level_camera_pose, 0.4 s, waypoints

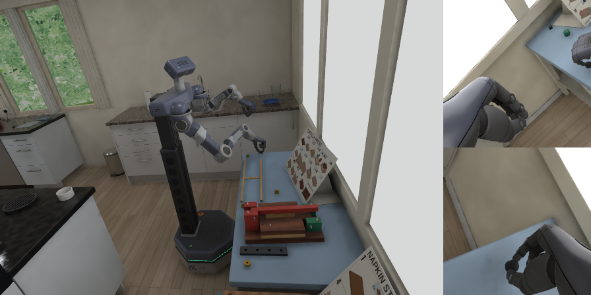R 180 846 1619, 12 98 -14, 90 -5 43, 5, tips 15 34 124, 15 63 125, 6 44 69, -10 40 60, -21 40 55. L 123 642 1860, 0 100 0, -95 0 31, 0, tips 15 -41 124, 24 -50 125, 6 -50 125, -10 -41 61, -21 -40 55. Base. Camera 887, -6 43 90, 99 13 0
R545711655512598486590495543005t500500500i500500500m500500500r500500500l500500500 L531661715500600500405500531000t500500500i500500500m500500500r500500500l500500500 B500500500

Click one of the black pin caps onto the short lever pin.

R545708655512598487590495544000t501514495i502486496m500500496r500501497l500501497 Lt500497500i499502500m500502499r499500500
